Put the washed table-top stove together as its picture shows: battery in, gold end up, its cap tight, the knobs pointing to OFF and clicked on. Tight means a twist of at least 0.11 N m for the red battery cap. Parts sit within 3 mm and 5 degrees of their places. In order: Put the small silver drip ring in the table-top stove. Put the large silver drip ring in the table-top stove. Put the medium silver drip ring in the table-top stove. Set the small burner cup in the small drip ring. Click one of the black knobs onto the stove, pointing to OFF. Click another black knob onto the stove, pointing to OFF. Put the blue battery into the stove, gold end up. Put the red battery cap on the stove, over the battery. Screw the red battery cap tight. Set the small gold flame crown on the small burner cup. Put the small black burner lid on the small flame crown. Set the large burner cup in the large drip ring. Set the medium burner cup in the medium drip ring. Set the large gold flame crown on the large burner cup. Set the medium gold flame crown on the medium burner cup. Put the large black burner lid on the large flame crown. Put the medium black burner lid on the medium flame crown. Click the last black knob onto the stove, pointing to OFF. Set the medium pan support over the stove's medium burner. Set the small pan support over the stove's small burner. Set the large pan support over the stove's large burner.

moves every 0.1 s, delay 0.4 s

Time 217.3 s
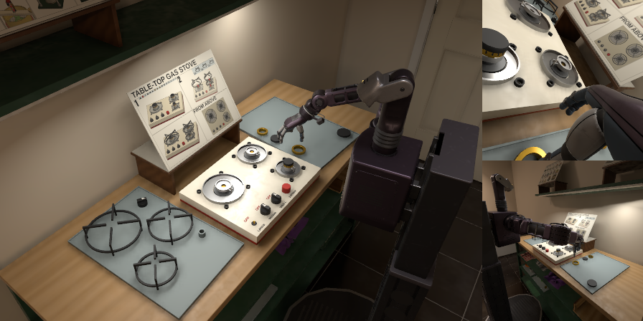C540 R549749585500600500400500494069t513498605i520580605m505580606r491534556l482533550e631684572

hold
hold
hold
hold
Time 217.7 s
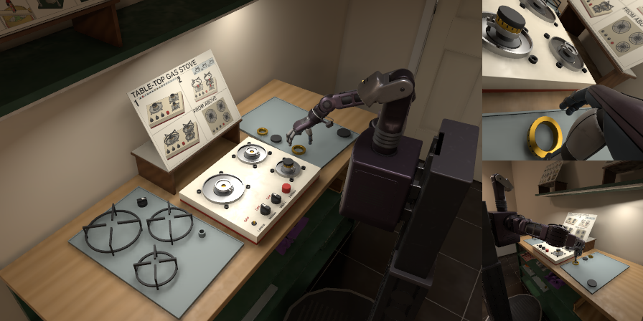C540 R557754588500600500400500494069t513498605i520580605m505580606r491534556l482533550e637684570

R498499499
hold
R499500499
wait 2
R500505500
R501511500
R500514500
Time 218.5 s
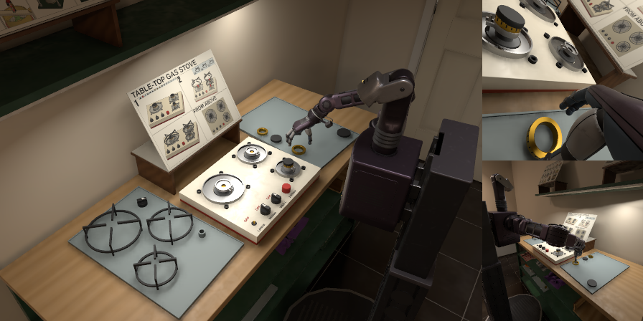C540 R556754588500600500400500494069t513498605i520580605m505580606r491534556l482533550e636684570

R499514499t500505500i500495500m500495500
R499511499
R500507499
R500503499t500504500i500495500m500495500
